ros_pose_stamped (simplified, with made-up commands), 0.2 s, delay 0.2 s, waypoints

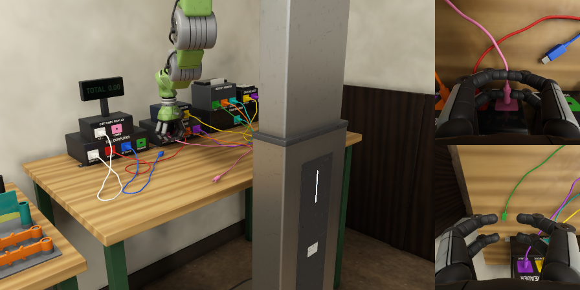R 405 -549 145, 0 0 -100, -2 100 0, 28, tips 19 -22 131, 18 22 131, -18 22 131, -18 -22 131. L 499 21 28, -1 0 -100, -1 100 0, 0, tips 17 3 129, 18 -5 128, -18 -11 128, -18 10 128. Base. Camera -724 810 477, 73 -61 -31, -65 -76 -2
right_pose: {position: {x: 0.4046, y: -0.5486, z: 0.1450}, orientation: {x: 0.009, y: -1.000, z: 0.002, w: 0.000}}
right_gripper: {position: 0.0278}
right_thumb: {thumb_x: 0.0188, thumb_y: -0.0220, thumb_z: 0.1309}
right_index: {index_x: 0.0184, index_y: 0.0218, index_z: 0.1308}
right_middle: {middle_x: -0.0184, middle_y: 0.0223, middle_z: 0.1309}
right_ring: {ring_x: -0.0184, ring_y: -0.0220, ring_z: 0.1306}
left_pose: {position: {x: 0.4993, y: 0.0206, z: 0.0277}, orientation: {x: 0.003, y: -1.000, z: -0.001, w: 0.003}}
left_gripper: {position: 0.0000}
left_thumb: {thumb_x: 0.0173, thumb_y: 0.0033, thumb_z: 0.1286}
left_index: {index_x: 0.0184, index_y: -0.0054, index_z: 0.1284}
left_middle: {middle_x: -0.0184, middle_y: -0.0110, middle_z: 0.1276}
left_ring: {ring_x: -0.0184, ring_y: 0.0101, ring_z: 0.1275}
base: {forward: 0.0000, left: 0.0000, turn_left: 0.000}

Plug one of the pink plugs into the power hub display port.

right_pose: {position: {x: 0.4056, y: -0.5486, z: 0.1446}, orientation: {x: 0.015, y: -1.000, z: 0.000, w: 0.004}}
right_gripper: {position: 0.0281}
right_thumb: {thumb_x: 0.0188, thumb_y: -0.0221, thumb_z: 0.1309}
right_index: {index_x: 0.0184, index_y: 0.0224, index_z: 0.1307}
right_middle: {middle_x: -0.0184, middle_y: 0.0221, middle_z: 0.1308}
right_ring: {ring_x: -0.0184, ring_y: -0.0221, ring_z: 0.1306}
left_pose: {position: {x: 0.5156, y: 0.0196, z: 0.0328}, orientation: {x: 0.006, y: -1.000, z: -0.004, w: 0.002}}
left_thumb: {thumb_x: 0.0182, thumb_y: -0.0187, thumb_z: 0.1070}
left_index: {index_x: 0.0184, index_y: 0.0287, index_z: 0.0937}
left_middle: {middle_x: -0.0184, middle_y: 0.0240, middle_z: 0.0958}
left_ring: {ring_x: -0.0184, ring_y: -0.0246, ring_z: 0.0956}
base: {forward: 0.0002, left: -0.0003, turn_left: 0.000}
